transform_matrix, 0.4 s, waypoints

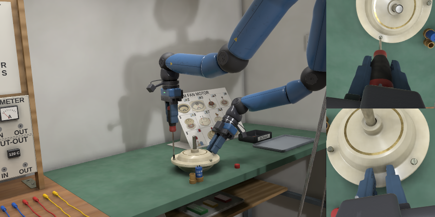R 507 -111 64, 35 58 -74, 86 -51 1, 19. L 613 19 211, 0 0 -100, -80 60 0, 30. Base. Camera -80 1169 438, 53 -84 -14, -85 -53 -6
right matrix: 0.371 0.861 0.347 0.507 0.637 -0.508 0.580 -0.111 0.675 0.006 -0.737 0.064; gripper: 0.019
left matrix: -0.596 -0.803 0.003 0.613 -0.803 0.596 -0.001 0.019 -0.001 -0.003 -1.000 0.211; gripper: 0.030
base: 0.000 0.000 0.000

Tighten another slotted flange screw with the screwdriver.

right matrix: 0.377 0.862 0.338 0.507 0.641 -0.506 0.576 -0.111 0.668 -0.001 -0.744 0.061; gripper: 0.020
left matrix: -0.966 -0.258 0.002 0.614 -0.258 0.966 -0.003 0.021 -0.002 -0.004 -1.000 0.212; gripper: 0.000
